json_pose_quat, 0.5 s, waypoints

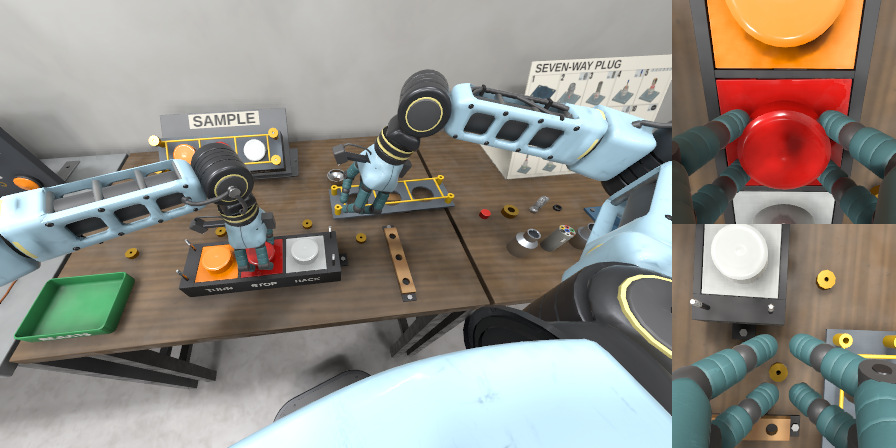R 409 -201 150, 16 33 -93, 97 -24 8, 7, tips 18 -11 131, 19 11 131, -19 11 131, -19 -11 131. L 427 4 68, 0 0 -100, 95 -30 0, 42, tips 19 29 131, 19 -29 131, -19 -29 131, -19 29 131. Base. Camera 121 -32 529, 54 -24 -80, -41 -91 0
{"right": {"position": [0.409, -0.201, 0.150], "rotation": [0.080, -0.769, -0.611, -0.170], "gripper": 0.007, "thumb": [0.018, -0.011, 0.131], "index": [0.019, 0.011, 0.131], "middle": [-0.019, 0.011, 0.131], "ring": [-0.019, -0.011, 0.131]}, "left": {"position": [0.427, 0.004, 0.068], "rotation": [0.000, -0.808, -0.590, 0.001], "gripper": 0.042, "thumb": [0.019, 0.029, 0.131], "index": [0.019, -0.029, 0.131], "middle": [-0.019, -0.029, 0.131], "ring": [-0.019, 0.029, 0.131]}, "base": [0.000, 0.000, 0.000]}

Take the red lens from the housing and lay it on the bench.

{"right": {"position": [0.409, -0.202, 0.150], "gripper": 0.008, "index": [0.019, 0.012, 0.130], "middle": [-0.019, 0.013, 0.131]}, "left": {"position": [0.453, 0.037, 0.158], "gripper": 0.027, "thumb": [0.018, 0.017, 0.128], "index": [0.019, -0.010, 0.126], "middle": [-0.019, -0.010, 0.126], "ring": [-0.019, 0.011, 0.126]}}
